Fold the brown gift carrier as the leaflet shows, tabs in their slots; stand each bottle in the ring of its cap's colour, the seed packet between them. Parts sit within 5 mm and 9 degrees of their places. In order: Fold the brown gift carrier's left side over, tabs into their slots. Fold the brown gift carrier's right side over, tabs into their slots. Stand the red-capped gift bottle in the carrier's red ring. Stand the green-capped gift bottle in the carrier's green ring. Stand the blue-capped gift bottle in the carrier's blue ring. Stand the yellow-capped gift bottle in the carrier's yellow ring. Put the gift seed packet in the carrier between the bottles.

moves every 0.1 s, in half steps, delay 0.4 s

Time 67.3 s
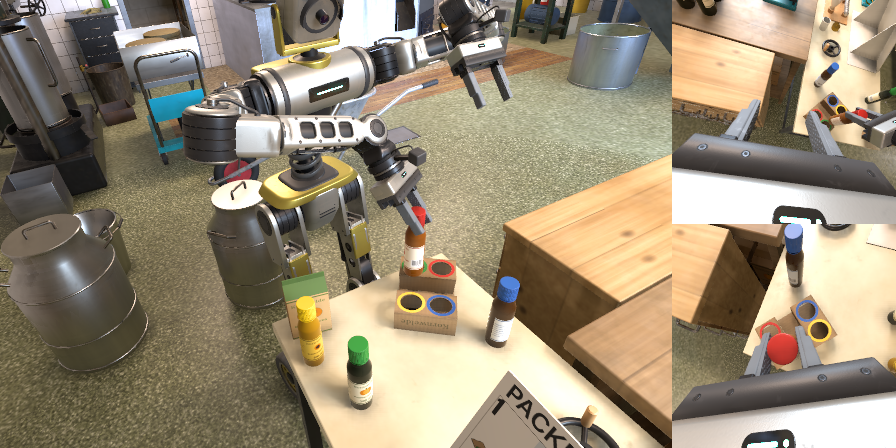C536 R543626417550582473452500412032e454562399 L580582463531574441412500453065e598566553

hold
hold
hold
hold
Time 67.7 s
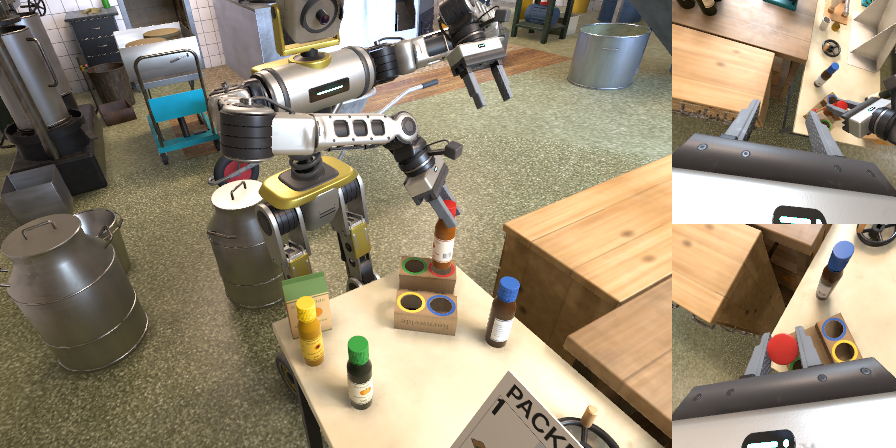C536 R553626420552582477460500408032e462564401 L580582463531574441412500453065e598566553

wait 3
R500512500
R498524501
R498532501
R498532501
R500542500e507520499
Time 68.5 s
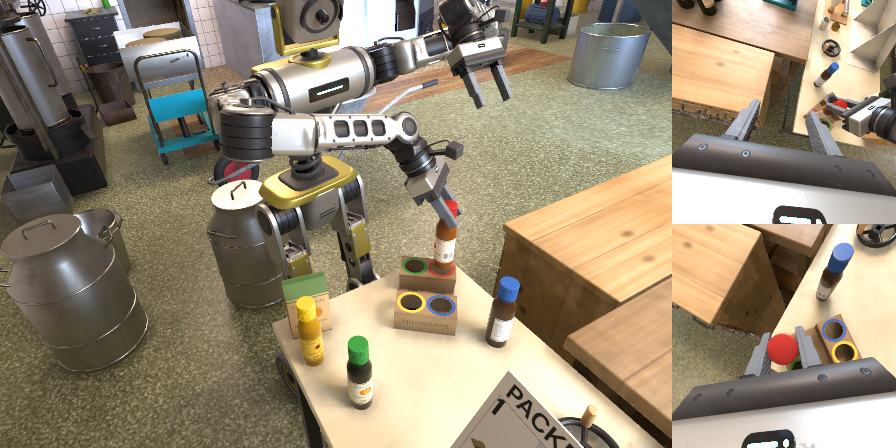C536 R553626420553582477460500408032e462564401 L580582463531574441412500453065e598567553

R500550500e511522501
R500540500
R498524501500500500520
R498510501
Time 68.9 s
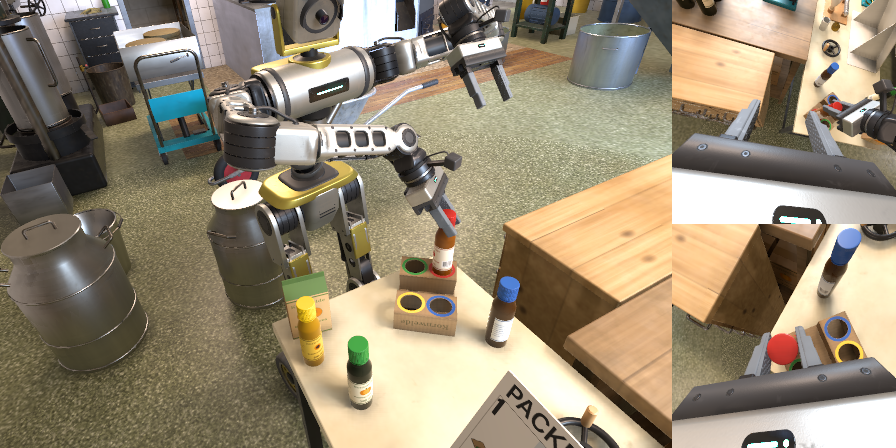C536 R553634420552582477460500409032e464569401 L580582463531574441412500453065e598567553

hold
hold
hold
hold
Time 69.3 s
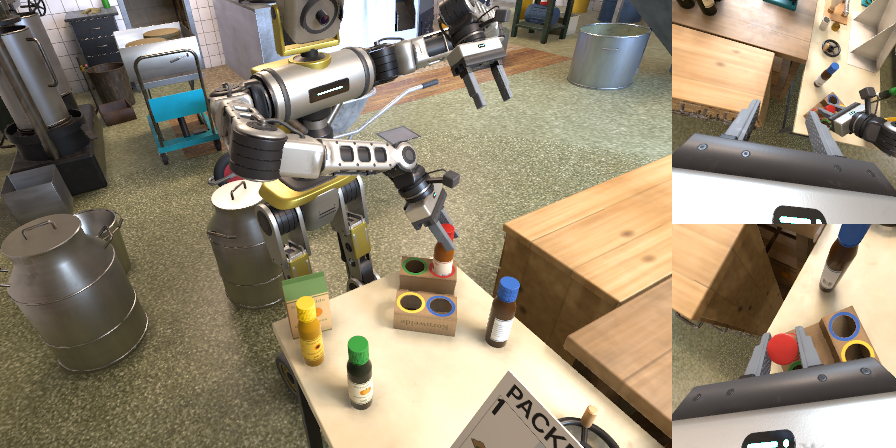C536 R553642420553582477460500408052e465572401 L580582463531574441412500453065e598567553

R485476507 L496516475500502500500
R469452512 L491534446503504500500
R461448508 L487546423504506502500
R457458501500504500504 L486554409504508502500
R445472482500510500500e451478493 L485560404504508502500
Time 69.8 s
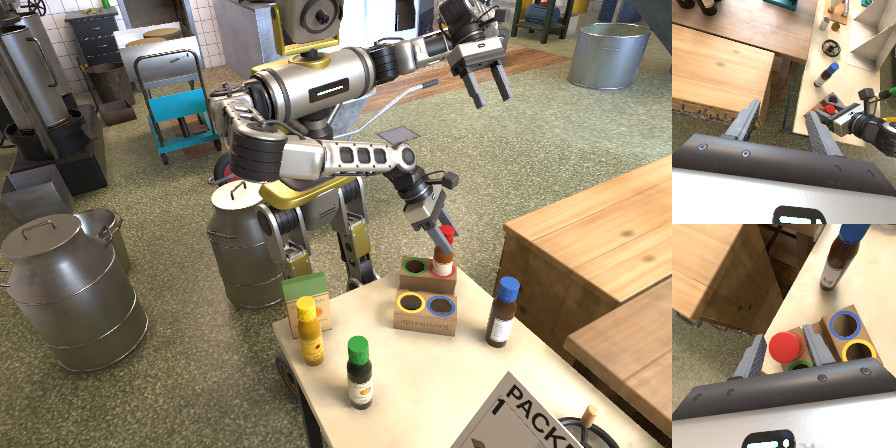C536 R552640421553582477460500408052e463571401 L579584461530574440411499454065e599567551

R432488462501516502506e433486489 L484562403503508500500
R415496445501522502500e414498489 L483562401503508500500
R405500432500526500504e404502495 L484562400503508500500
R405502425500528500500e395506499 L484560400503508500500
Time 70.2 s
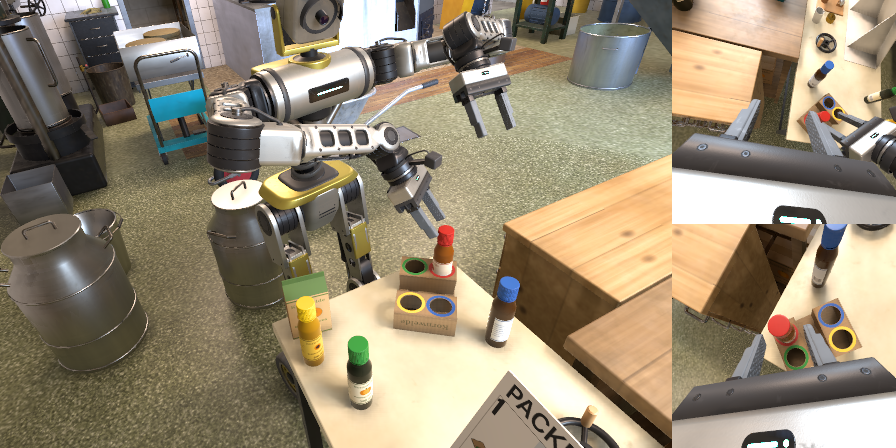C536 R542630420552582475456500410056e454565399 L577595442526577442409500459065e600569533

R410502418500528500500e402508509 L484560400503508500500
R421500407498528501500 L484560400504508502500
R430500399500528503500 L484560400502508503500
R443500392501530502500 L485560404501508502500
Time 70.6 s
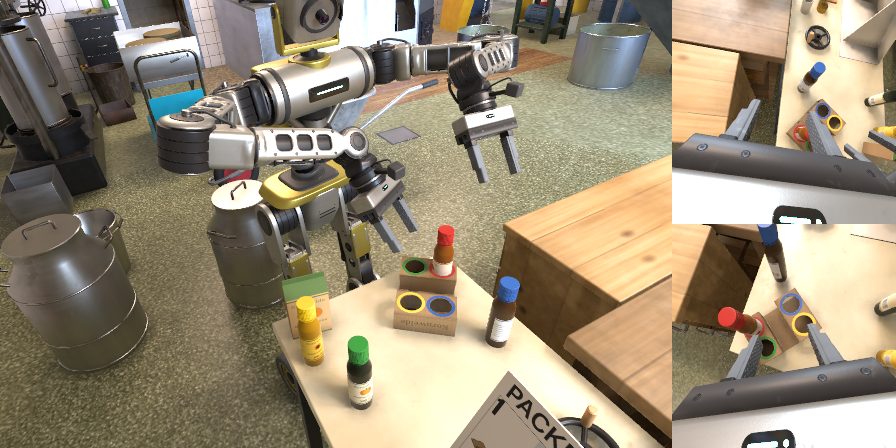C536 R522630406546582466440501420064e433566397 L573609420522579443407500464065e596574514

R453502389500528500503 L486556412503508500500
R463500389500526500500e484502505 L490544426503506500500
R467500394500526500500e498496501 L492532445500504500500
R474500413498520501500 L496516470
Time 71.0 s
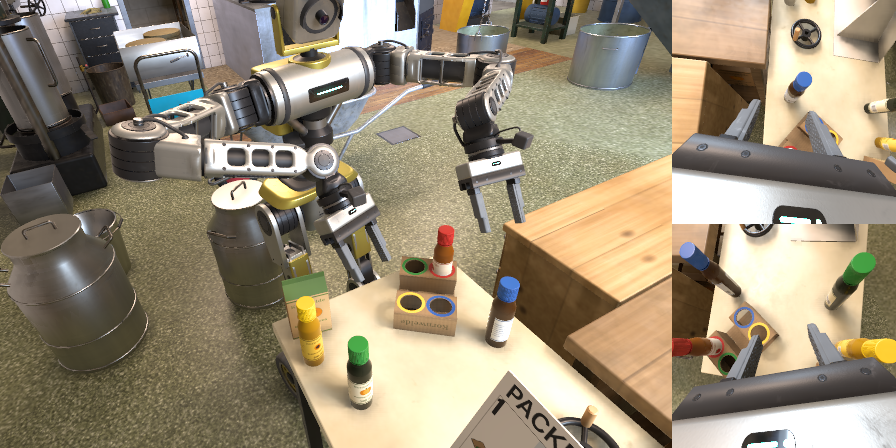C536 R506630384537582457424500435064e416568400 L570623398518581444405500470065e587580496

R481500438498514501500 L500506490
R491498466497508500500 L500500497
R497500487499504498500 L502498499500500500500
R499500496500502500500 L500498500
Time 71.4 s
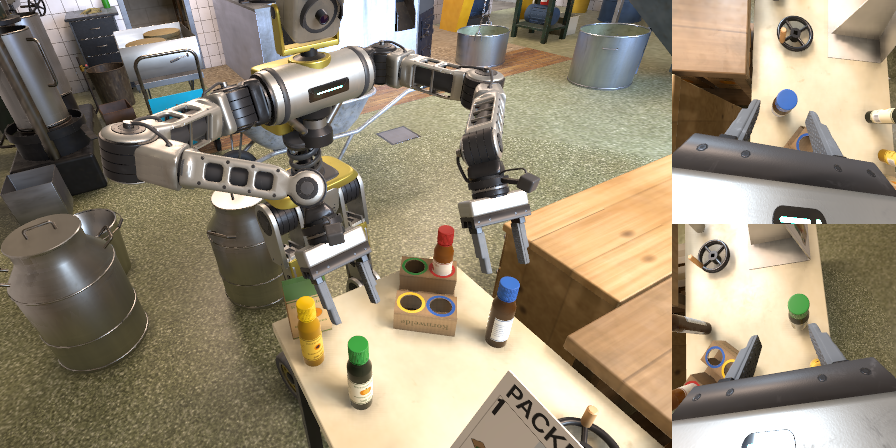C536 R499630361529582451414500450067e414569401 L568630386516582445404500473065e579584486

hold
hold
hold
hold
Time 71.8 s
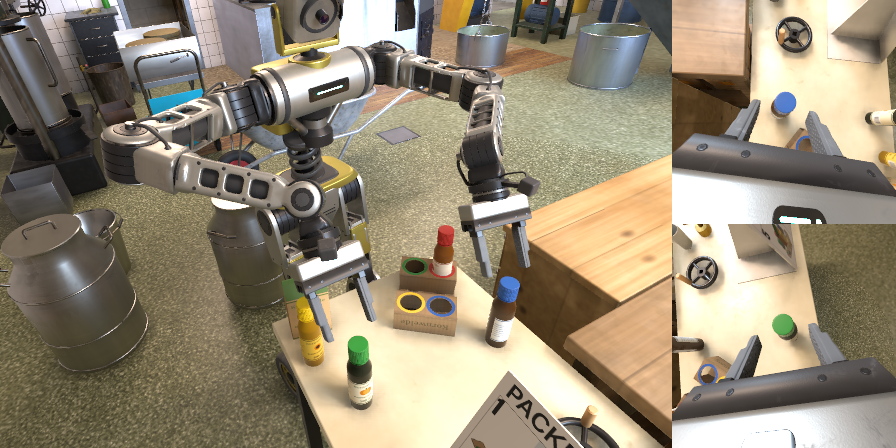C536 R497630357527582449412500453067e414569401 L568630386516582445404500473065e579584486

hold
R501500502
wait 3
R511522488
R520542477
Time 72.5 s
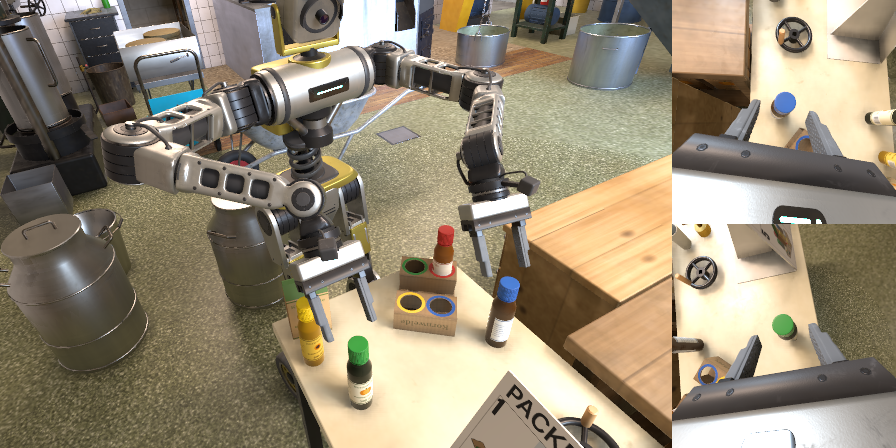C536 R498630357527582449412500453067e414569401 L568630386516582445404500473065e579584486

R520548471
R516542472
R511532481
R506520488 L500500500
R503510495
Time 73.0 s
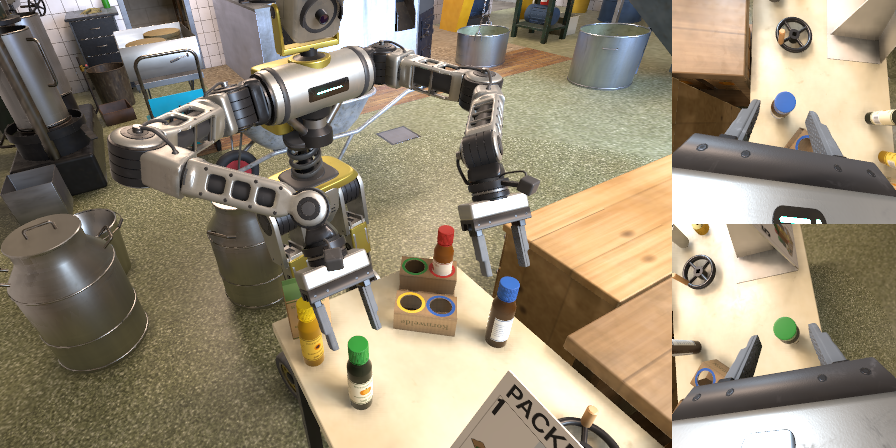C536 R501636353527582450412500453067e420572399 L568630386516582445404500473065e579584486

hold
hold
R500498500500500500460
R499500498500500500460
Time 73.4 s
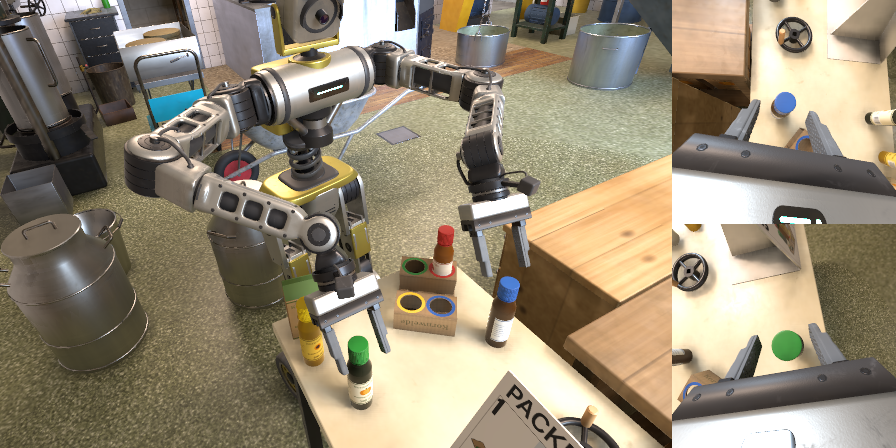C536 R503642350527582449412500453067e423574398 L568630386516582445404500473065e579584486

R499500498500500500460
R500500500500500500468
hold
hold
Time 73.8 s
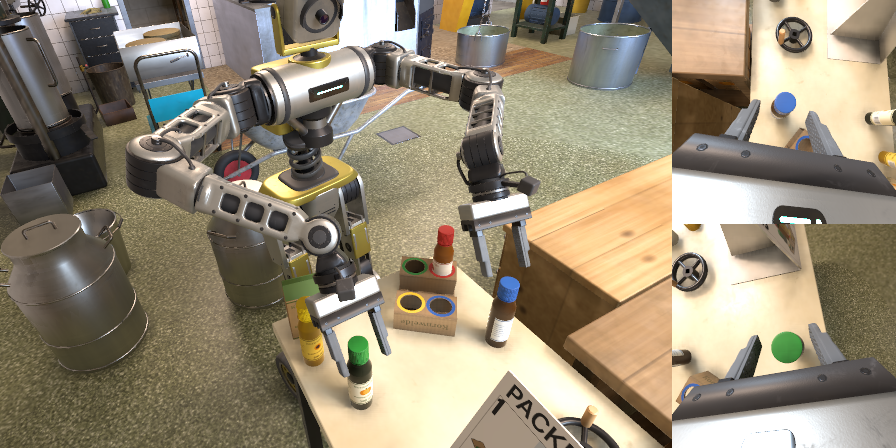C536 R503642350527582449412500453040e423574398 L568630386516582445404500473065e579584486

R500468500e497480502
R501436502
R504422512500496500500
R508430529500492500500
R515452552499486498500
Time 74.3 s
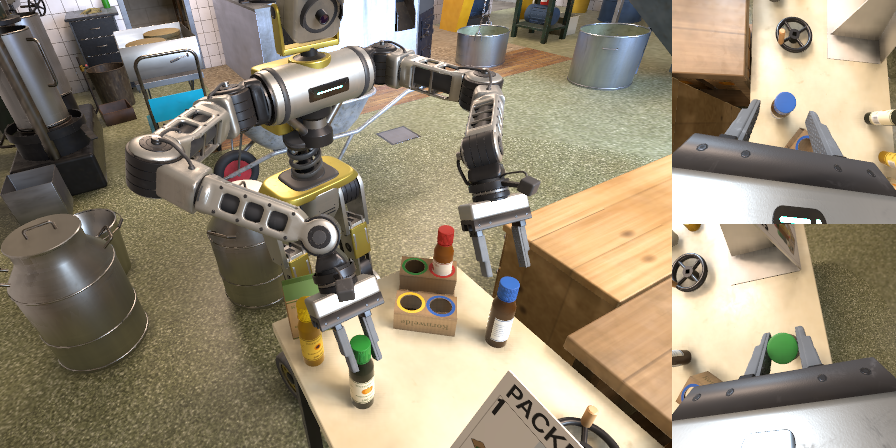C536 R503640349527582450412500453032e423572398 L568630385516582445404500473065e579584486

R521476575499480498500
R525490593500476500500
R528496600500472500500e500490503
R528498603500472500500e504486502
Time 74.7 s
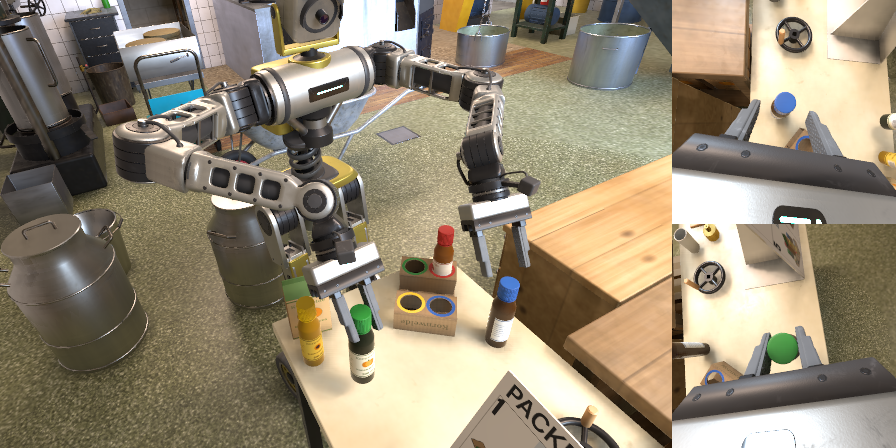C536 R504626356530582451415500448032e419567399 L568630386516582445404500473065e579584486

R528500606501472502500
R528500606501472502500
R528500606502470499500
R528500606502470499500
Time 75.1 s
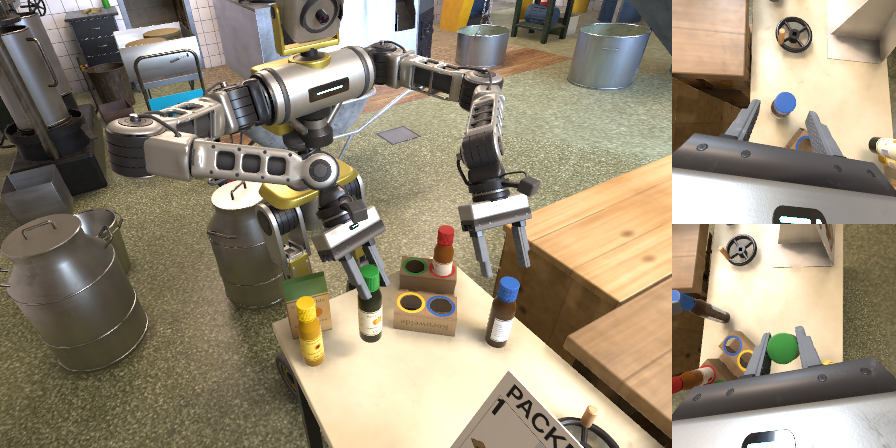C536 R510625378539582458427500432032e418566400 L568630386516582445404500473065e579584486

R529498604500472500500e538488493
R535500595500476500500e553484493
R545502582500480500500e569490494
R558504561501486502500e580492495
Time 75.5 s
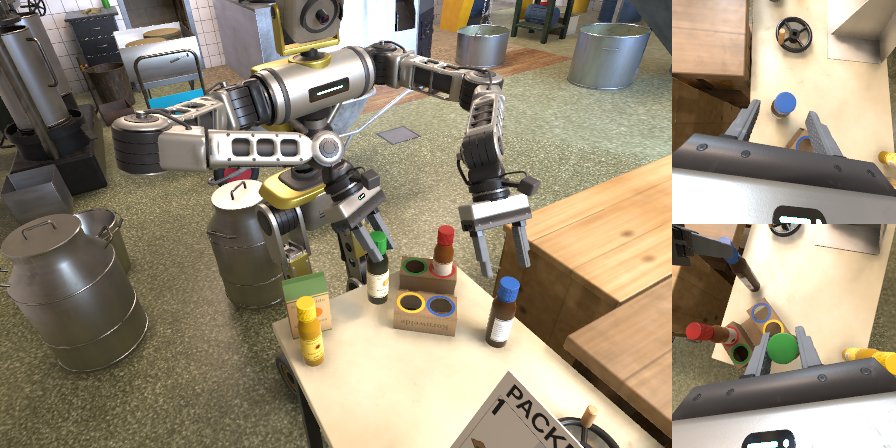C536 R516625401547582468444500417032e422565399 L568630386516582445404500473065e579584486

R570504539e587494500
R568504525e579498503
R558502518e563500506
R533500509e534500504
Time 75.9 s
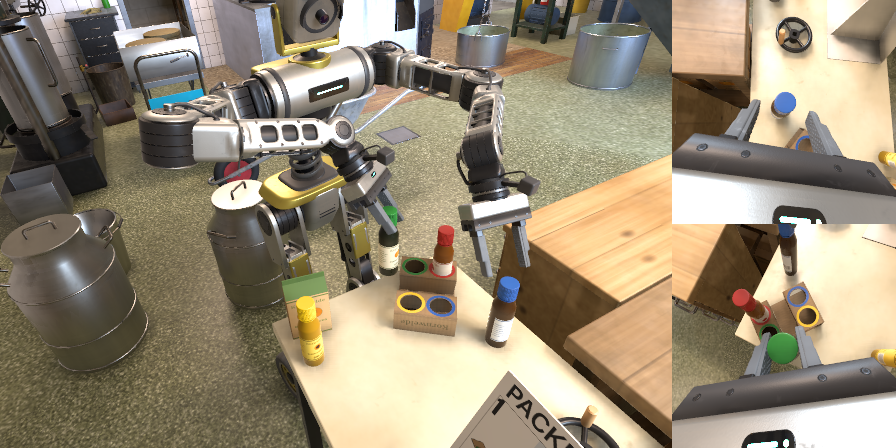C536 R526625419551582475457500410032e438562398 L568630386516582445404500473065e579584486

R512500503e512500503
Re500498500
hold
hold
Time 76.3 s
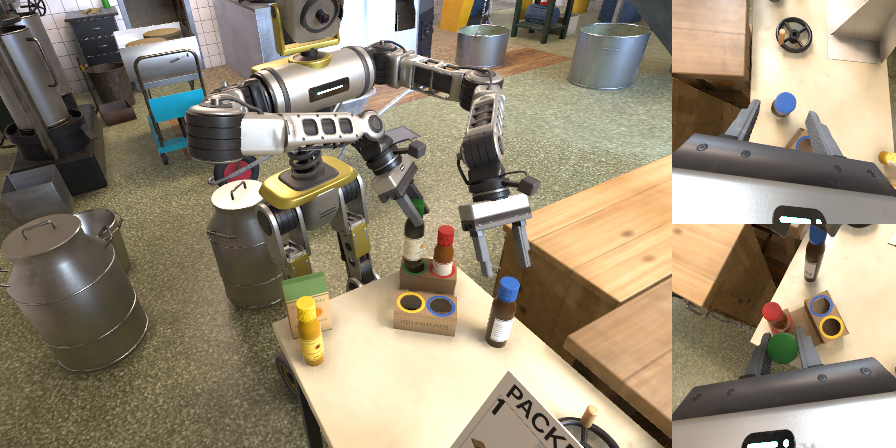C536 R538626423551582476457500410032e452562399 L568630386516582445404500473065e579584486

hold
R500512500
R501526502
R501532502
R500532500
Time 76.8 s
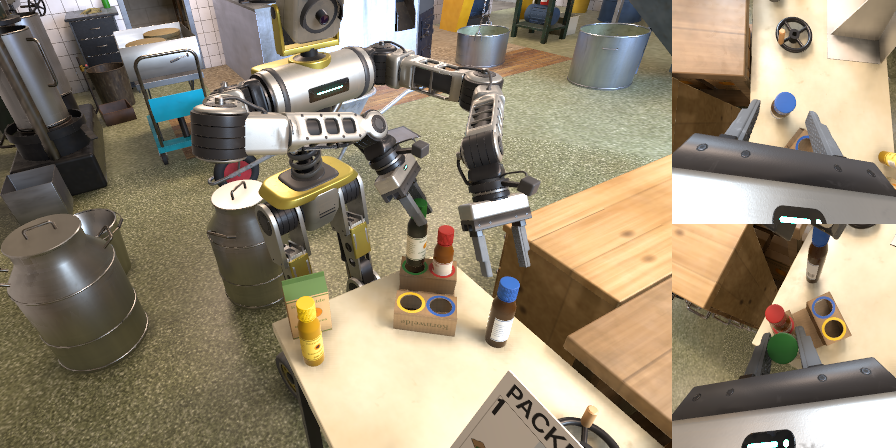C536 R539626423551582476457500410032e452562399 L568630386516582445404500473065e579584486

R499540498
R498548501e508528497
R498540501e506520498
R500526500500500500520e504512499
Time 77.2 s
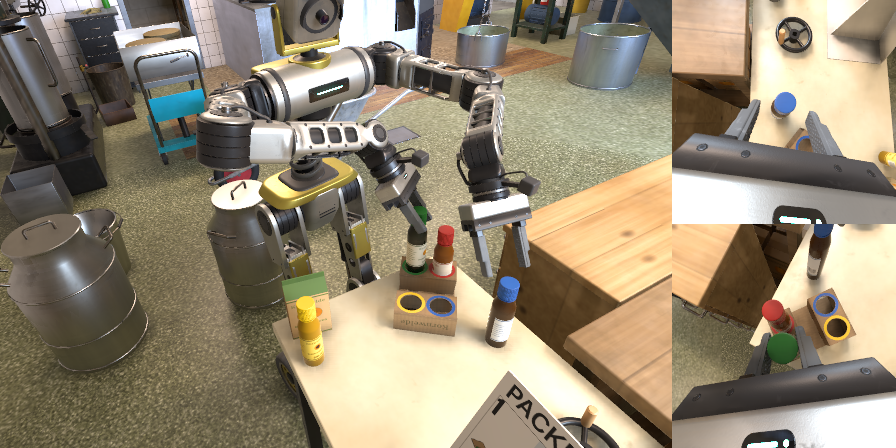C536 R539633423551582476457500410032e453566398 L568630386516582445404500473065e579584486

R500512500
hold
hold
hold
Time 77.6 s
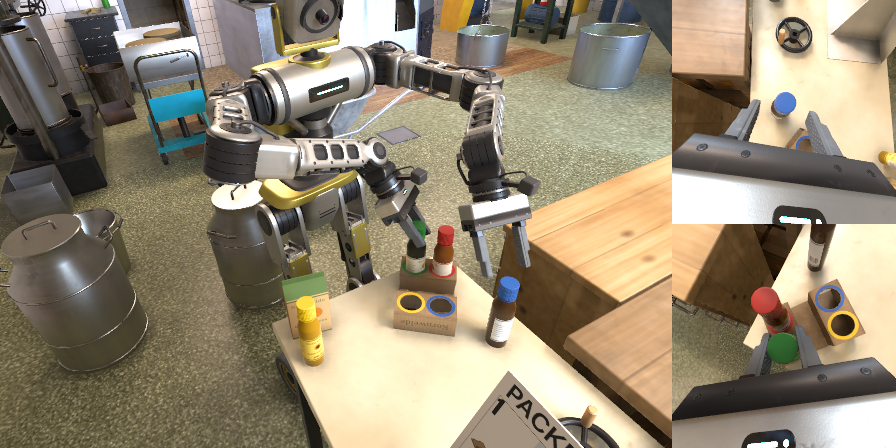C536 R539642423551582475457500410037e455571398 L568630386516582445404500473065e579584486

hold
R483476508 L502522486
R467450513500500500503 L504542473
R459438510500502500500 L505548471
R453438499500506500511e453458502 L506542472
R442440475500516500500e433460502 L504532479
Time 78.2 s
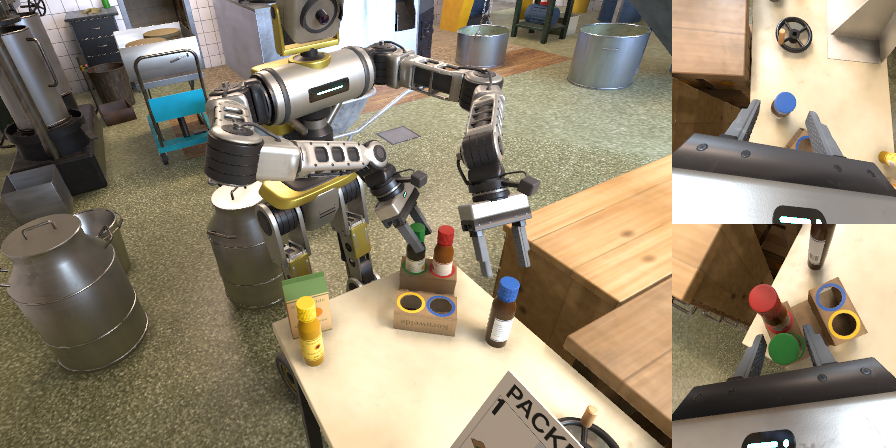C536 R538640424551582475457500410052e454570398 L568632384516582445404500473065e578585485

R429446449500524500500e414474504 L503520488500500500460
R417466431500530500500e401492507 L501510494500500500460
R409484421500536500500e393506511 L500502497498500501460
R404496418501538502500e394518518 L500500500500500500490
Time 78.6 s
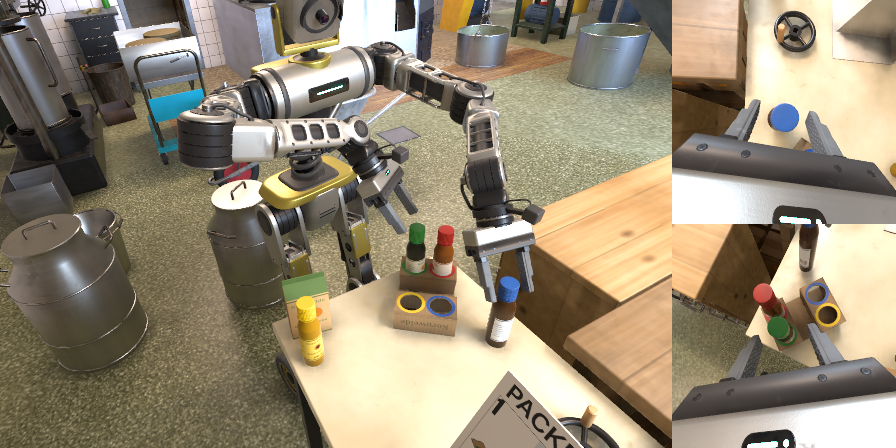C536 R527626423550582472452500412065e442562398 L570641379516582445404500473065e571590480

R404500418501536502500e397524525 L500500500500500500490
R403502419500536500500e404528533 L500500500500500500490
R404504421498536501500
R409518424498536501500
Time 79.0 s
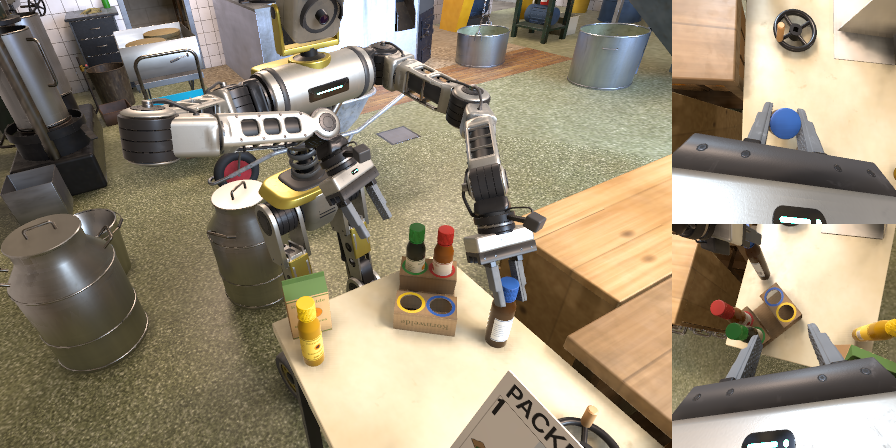C536 R507621406542582461431500428065e419563400 L570642378515582445404500473032e570590479

R417534431498532501500
R436540449500524500500
R457536465500516500500
R478522482498510501500
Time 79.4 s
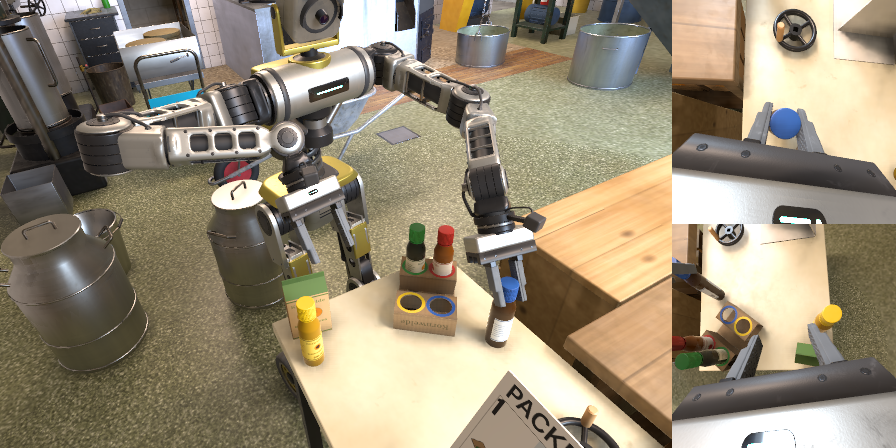C536 R486623389530582451414500449065e399570408 L570642378515582445404500473032e570590479

R491508492
hold
hold
hold
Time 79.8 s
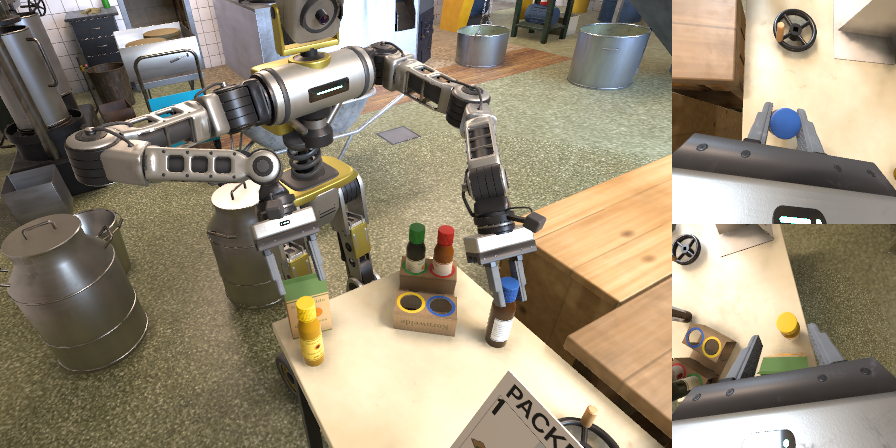C536 R476630380523582447408500461065e392575412 L570642378515582445404500473032e570590479

L500472500
L499444498
L492428503
L480430511499504498500
L461448518499508498500
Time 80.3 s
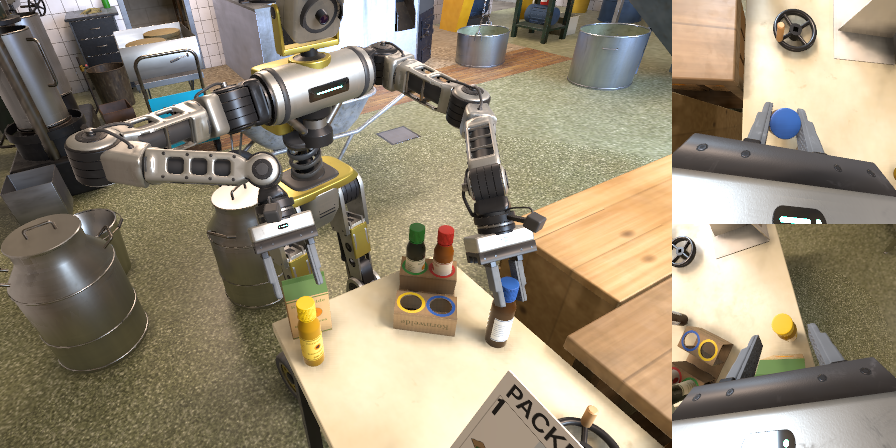C536 R476630380522582447408500461065e392575412 L570642378515582445404500473032e571589479

L440472530500510500500
L423492538501512502500
L416500542500514500500e513490510
L426504536500512500500
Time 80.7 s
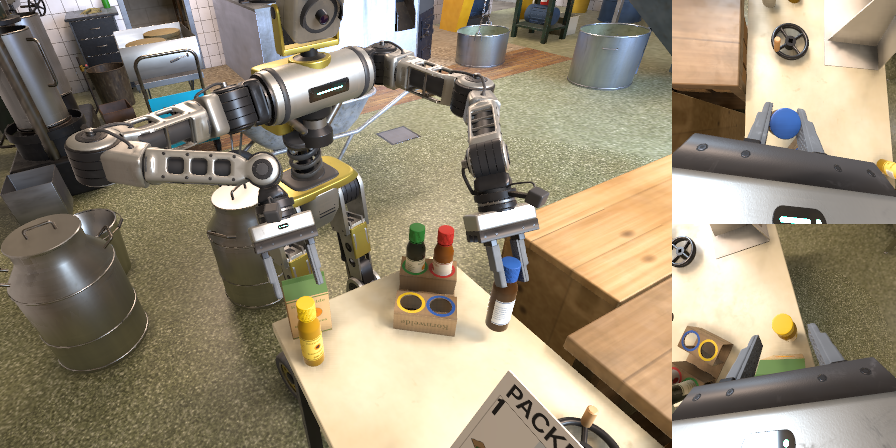C536 R476630380522582447408500461065e392575412 L567627379515582444403500475032e574582481

L447502527500508500500
L471502515501506502500
L488500507
hold
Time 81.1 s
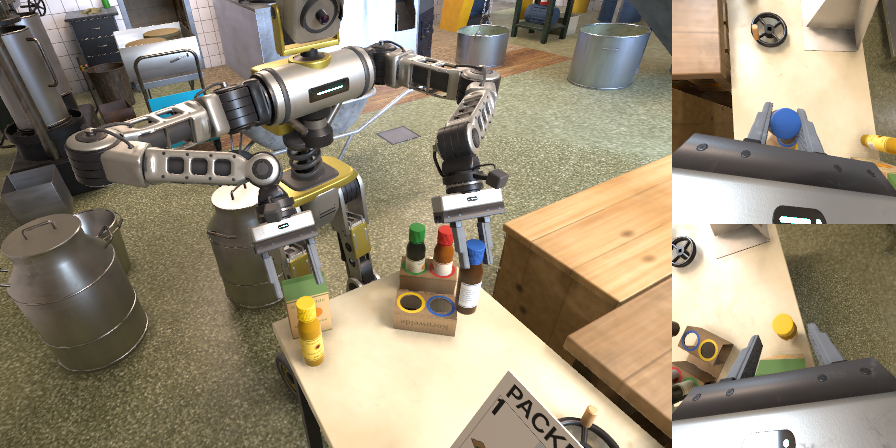C536 R476630380522582447408500461065e392575412 L550626387509582443401501484032e577581483

hold
hold
L500512500
L498526501
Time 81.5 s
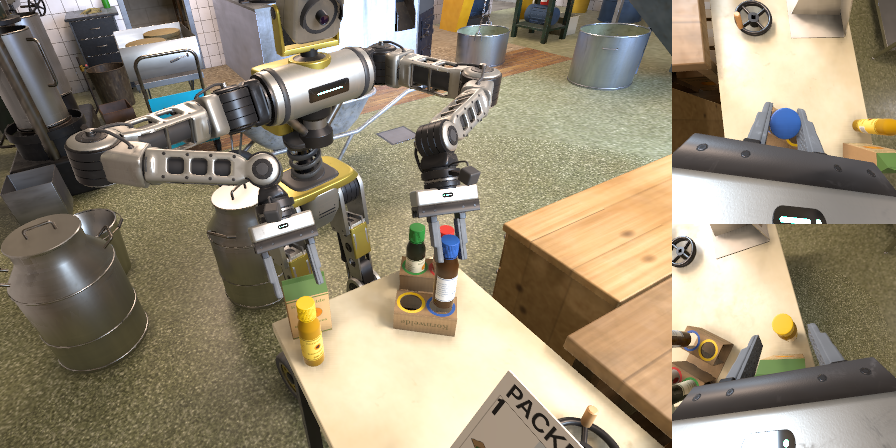C536 R476630380522582447408500461065e392575412 L544626390507582443401500488032e577581484

L498532501
L498532501
L498542501
L500548500
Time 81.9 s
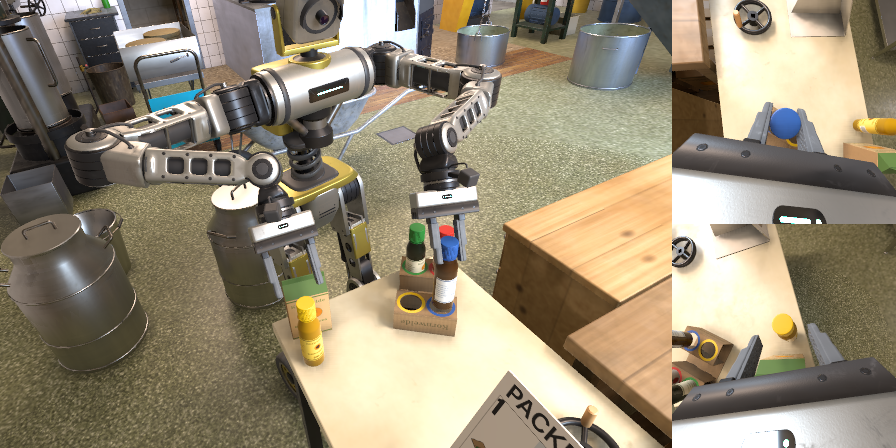C536 R476630380522582447408500461065e392575412 L544629390507582443401500488032e577582484

L500540500
L500526500500500500520
hold
L500504503
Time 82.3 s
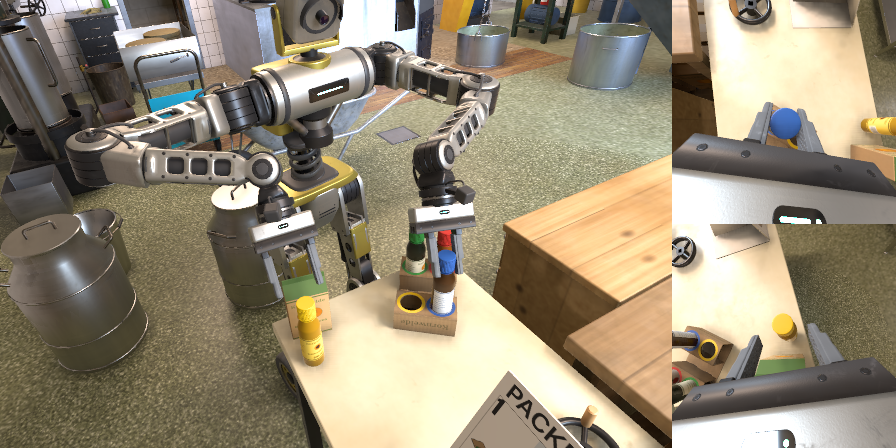C536 R476630380522582447408500461065e392575412 L544638390507582443401500488032e576587484

hold
hold
hold
R507522487 L498474517
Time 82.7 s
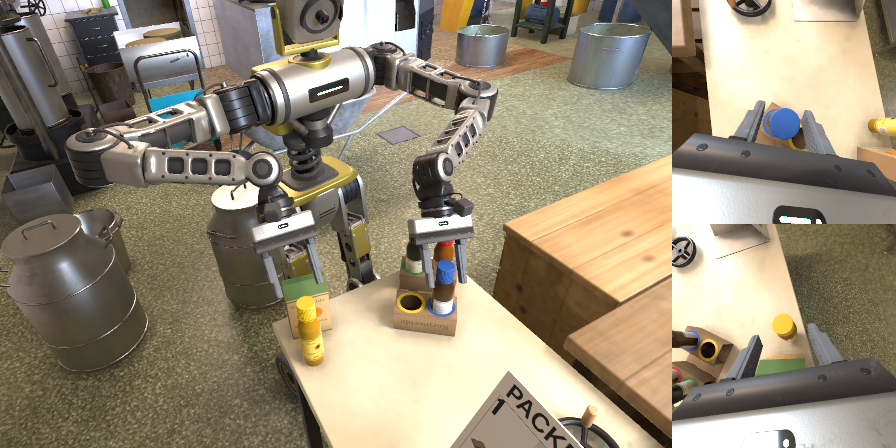C536 R476630380522582447408500461065e392575412 L544642390507582443401500488052e576589484

R514542473e522494483 L497448535
R518548471 L503440549500498500500
R514542473 L513442558500494500503
R509532480 L531450575499488498500
R507520487500500500460 L548456590497484500504
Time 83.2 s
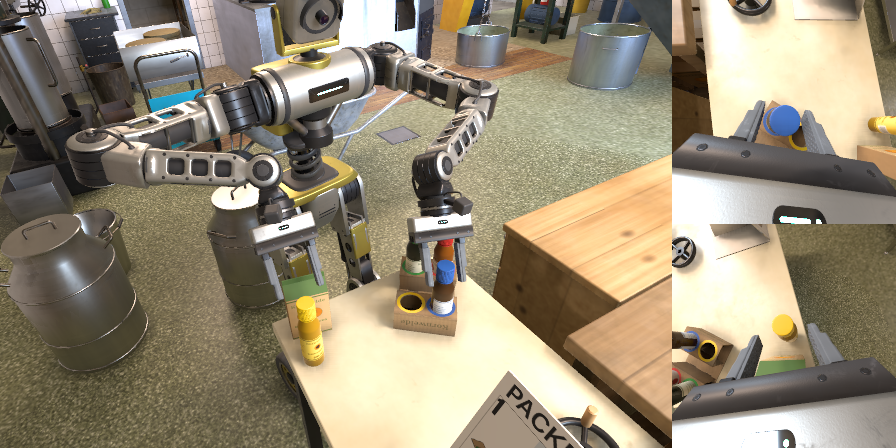C536 R477634378522582447408500461065e395575410 L543638393507582443401500488052e579586486

R503510495500500500460 L558458599497480500500
R502502499500500500460 L561458602500480500500e547474588
R500500500500500500468 L561456602500480500500e541470593
L561458602499478498505
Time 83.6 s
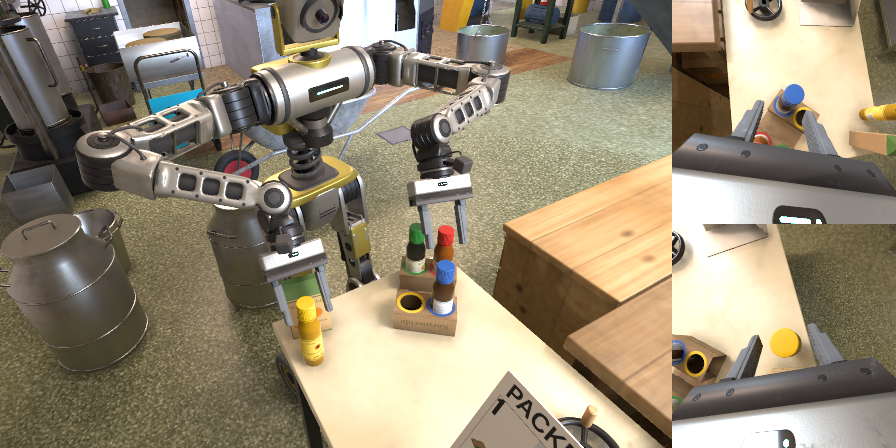C536 R480642373522582447408500461065e399575407 L548626408511581443402500481058e589580498

L561458602499478498500
L561458602500480500500
L560460601500480500500
L556462596499480498504
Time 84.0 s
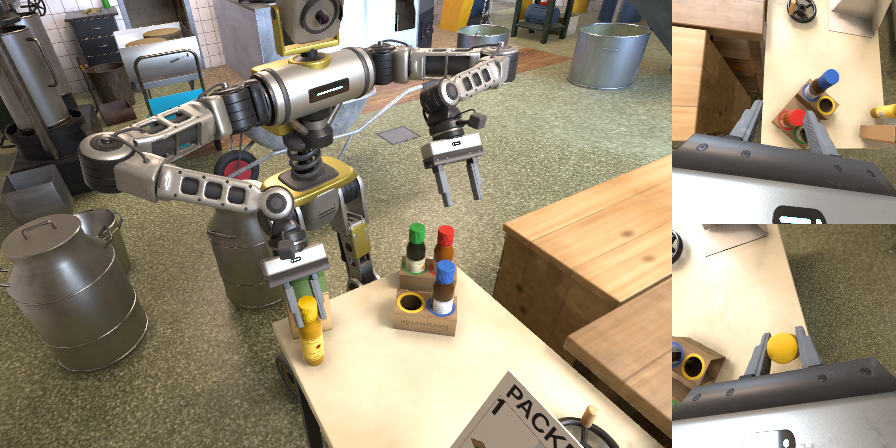C536 R480642372522582447408500461032e399575407 L561616430520580444406500467063e598575519

L545468579499484498500
L535476557500488500500
L519488531
L507496512
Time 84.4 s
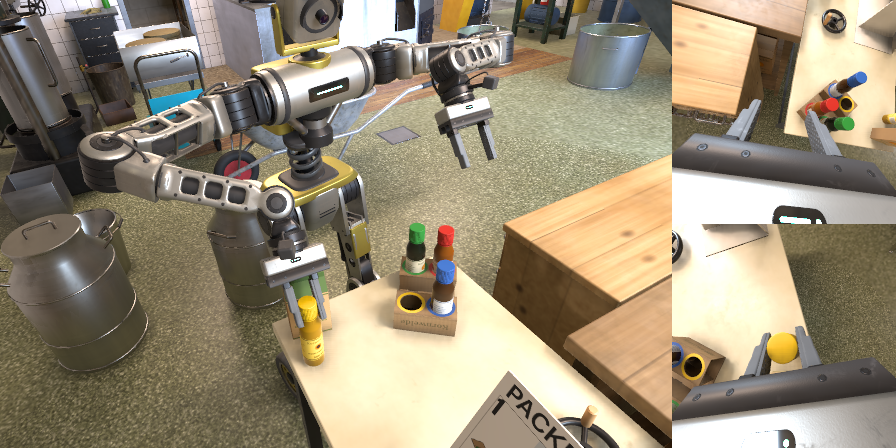C536 R480642372522582447408500461032e399575407 L574607453529579446412500453067e601573543

L502498503502498499500
hold
hold
hold
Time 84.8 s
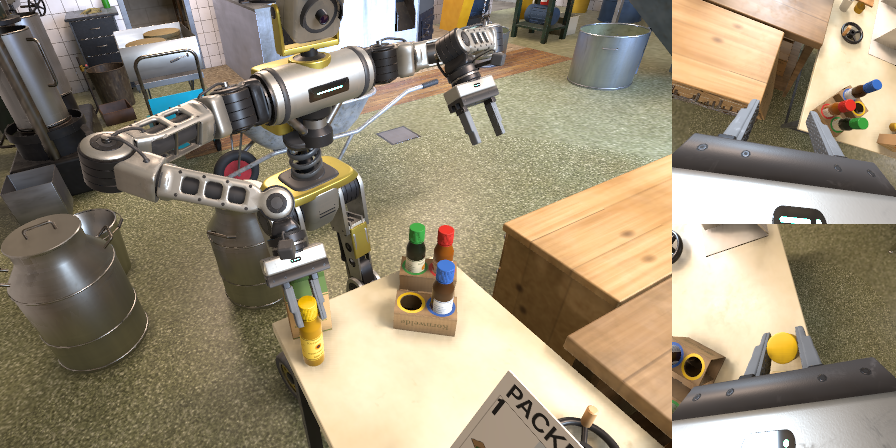C536 R480642372522582447408500461032e399575407 L580603464533579448415499447067e599573553

R500464500
R503430500
R518420506500494500500 L500500500
R538430516500490500500e517470492
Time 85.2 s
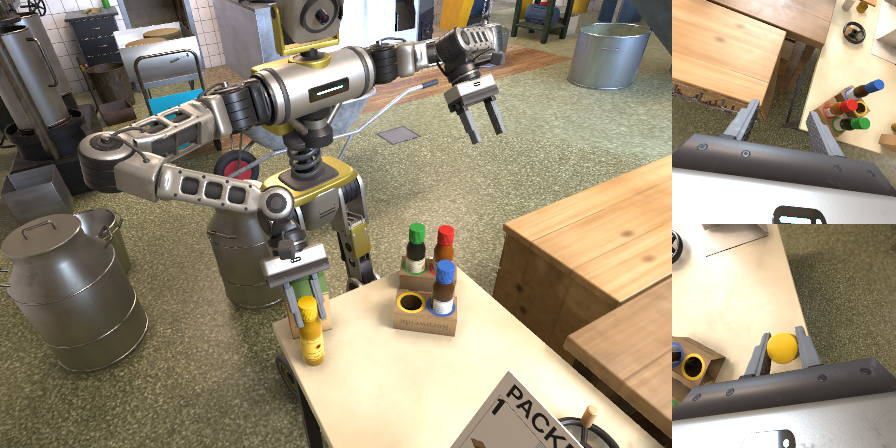C536 R480642372522582447408500461032e399575407 L580603464533579448416500446067e599573552

R572456530499482498500e547466476 Le498494504
R602484544499472498500e572470466
R618498552500468500500e593472462
R625500554500466500500e604478466
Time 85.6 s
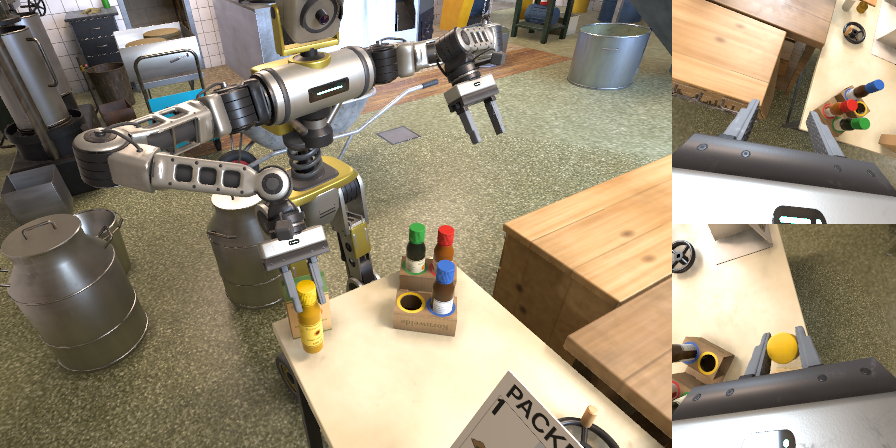C536 R482629373523582448409500459032e400571407 L580603464534579448416500446067e599573552

R623502555500466500500e605484475
R616502553502468499500e600488484
R596500544502472499500e581494492
R572500532499480498500e562498497
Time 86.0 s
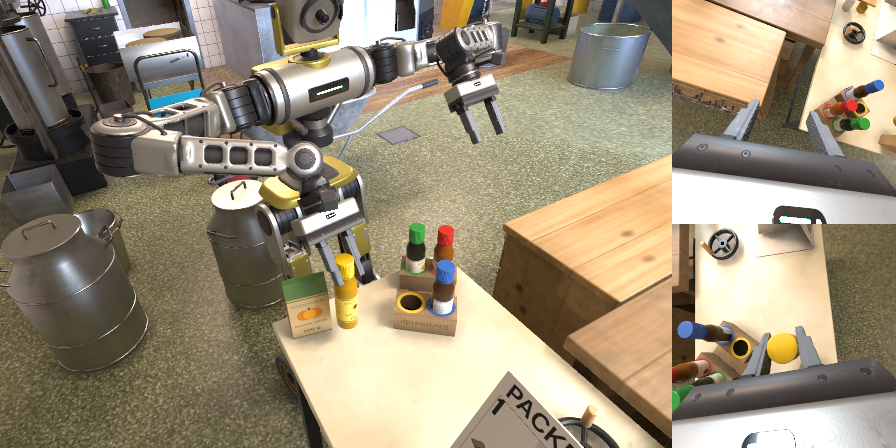C536 R505625383534582454419500441032e420565400 L580603463534579448416500446067e599572552

R539500517499488498500
R515498506
hold
hold
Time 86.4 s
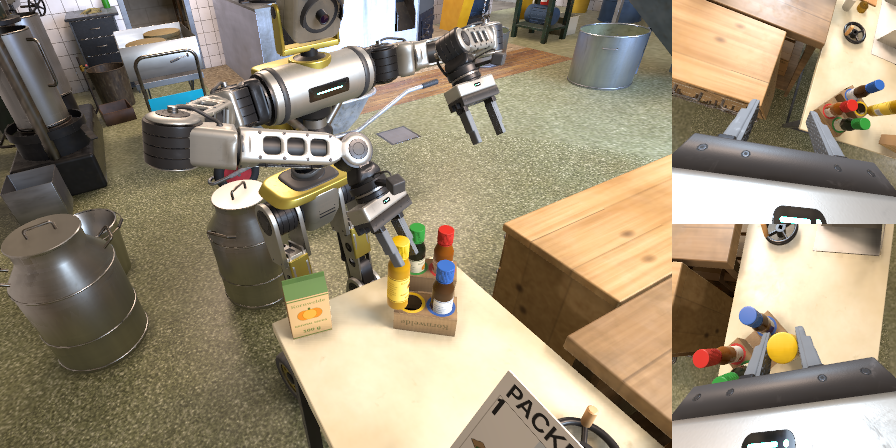C536 R529626394543582463435500424032e438563398 L580603464534579448416500446067e599572552

hold
R500512500
R500526500
R500532500
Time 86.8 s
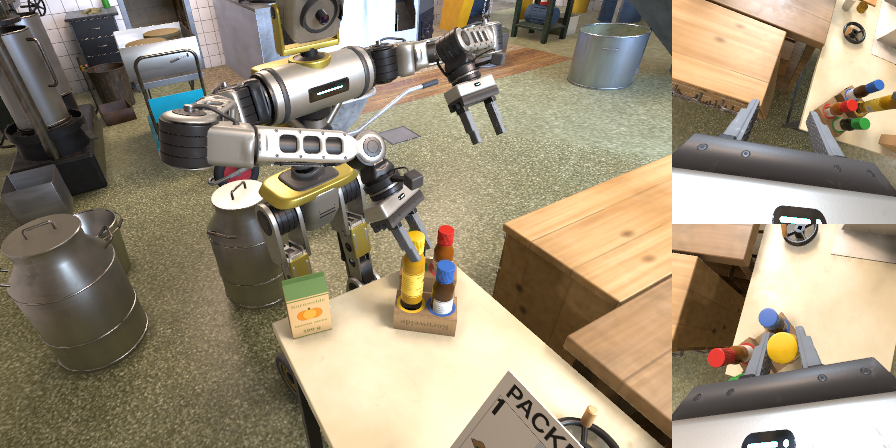C536 R532626395545582464437500422032e440563398 L580603464533579448416500446067e599572552

R499532498
R500542500
R500548500
R500538500e506516498
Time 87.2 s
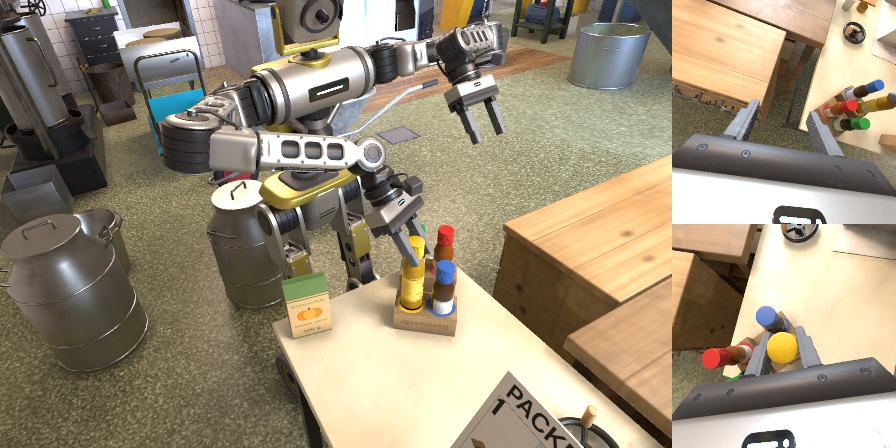C536 R532631395545582464437500422032e441566397 L580603464533579448416500446067e599572552

R500524500500500500520e504506499
R500512500
hold
hold
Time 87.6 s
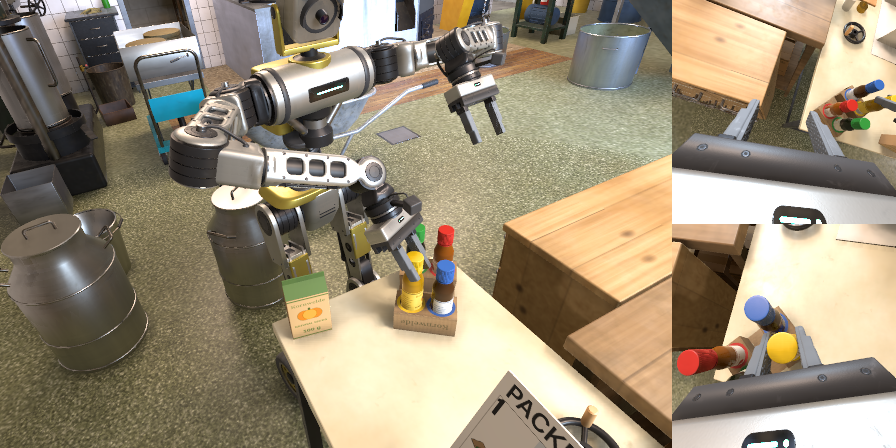C536 R532640395545582464437500422032e442571396 L580603463533579448416500446067e599572552

hold
hold
R484472512
R469446522
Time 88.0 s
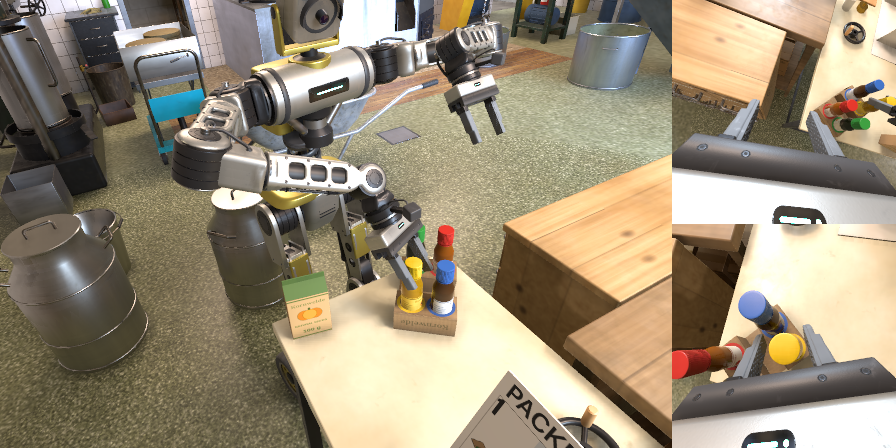C536 R532642395545582464437500422052e443571396 L580603464534579448416500446067e599572552

R459446522500494503500
R450460517502486509506
R427482504504470518500e420476512
R402500496506452526506
R387506490508442529500
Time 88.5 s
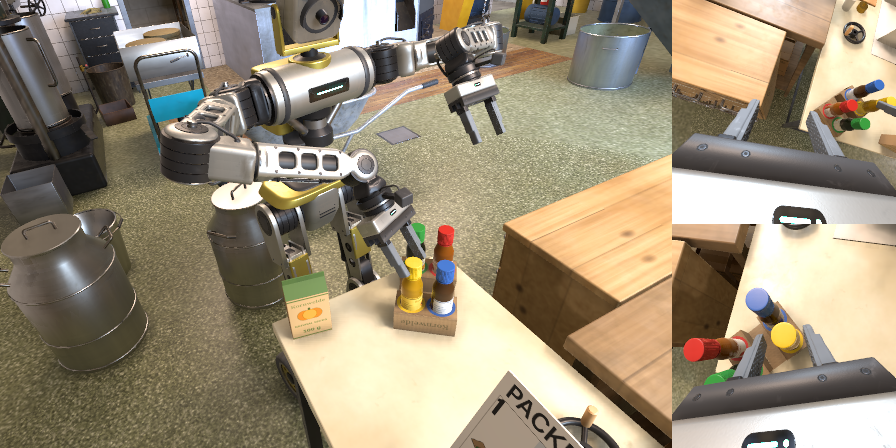C536 R526633399545582465439499421052e436567397 L580603464533579448416500446067e599572552

R382508489508438532506
R376512489508436532500
R373512488509436534504
R389510489508444529500
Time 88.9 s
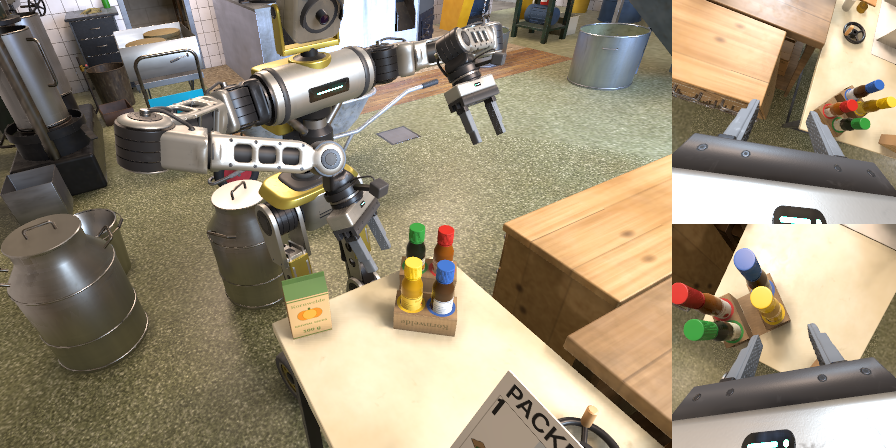C536 R506631398538590481468494406064e416565401 L580603464533579448416500446067e599572552

R414506492506458523500
R448504495502474516500
R478502497
R493502498500498503500
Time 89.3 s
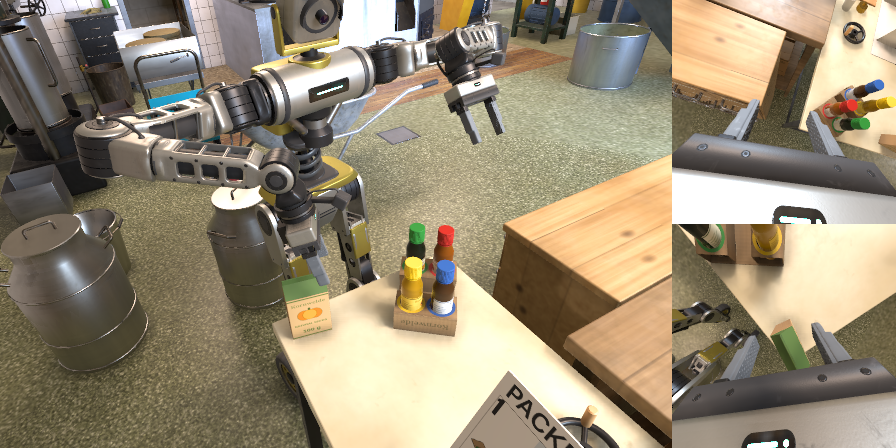C536 R480633396521598501515497401074e399570408 L580603464533579448416500446067e599572552

hold
hold
R503526500
R506550501e515502490
